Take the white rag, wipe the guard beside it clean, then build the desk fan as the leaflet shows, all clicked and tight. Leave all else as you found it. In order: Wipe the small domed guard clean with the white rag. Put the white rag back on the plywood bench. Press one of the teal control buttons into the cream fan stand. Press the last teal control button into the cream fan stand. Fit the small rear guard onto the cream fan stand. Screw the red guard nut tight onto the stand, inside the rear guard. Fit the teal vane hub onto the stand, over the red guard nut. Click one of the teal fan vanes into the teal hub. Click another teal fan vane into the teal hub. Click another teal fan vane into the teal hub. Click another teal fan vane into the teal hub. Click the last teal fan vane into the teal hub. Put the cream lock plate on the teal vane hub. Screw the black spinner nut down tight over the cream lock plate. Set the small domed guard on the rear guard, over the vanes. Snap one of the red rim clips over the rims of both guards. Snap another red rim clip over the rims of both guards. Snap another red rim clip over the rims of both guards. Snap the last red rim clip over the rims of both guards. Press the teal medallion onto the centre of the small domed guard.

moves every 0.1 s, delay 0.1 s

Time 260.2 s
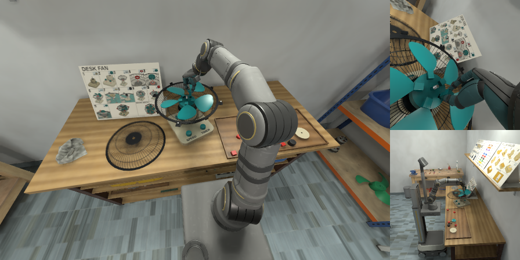C553 R496596387512599506424505565005t517527605i519549606m505538553e535551295 E491553

R496504500510506483500
R496503500510505484500
R497503500507503489500
R499503500
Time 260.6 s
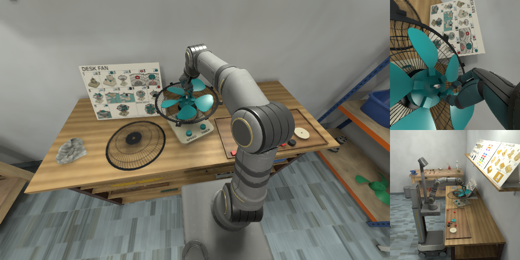C553 R495597387531594516430512570005t517527605i519549606m505538553e532550291 E491553

R500502501501501498500
hold
hold
hold
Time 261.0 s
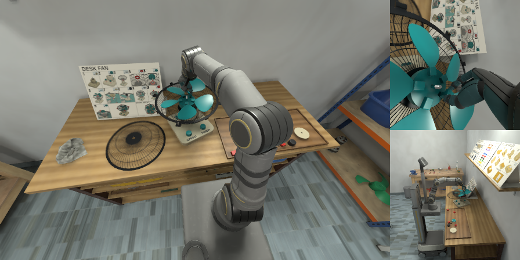C553 R495598387533593516431512571005t517527605i519549606m505538553e531550291 E491553

R501500500500500501500
R501501501499500501500
hold
hold
R500501500
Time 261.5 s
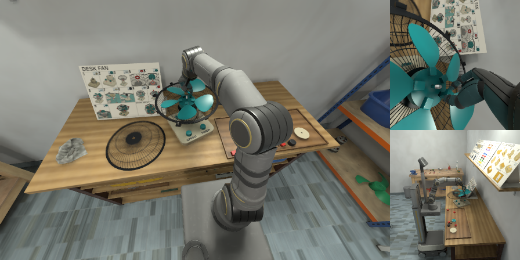C553 R495598387533593515430512571005t517527605i519549606m505538553e531550292 E491553

R500503500
R500504500
R500503501
R498502501
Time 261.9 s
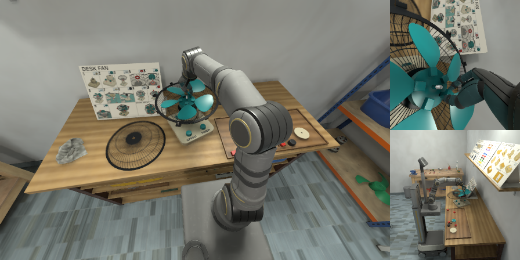C553 R495599387532593515430512571005t517527605i519549606m505538553e531550292 E491553

R496501501500500501500
R497501500500500502500
R501500500500499505500
R505501500499499510500
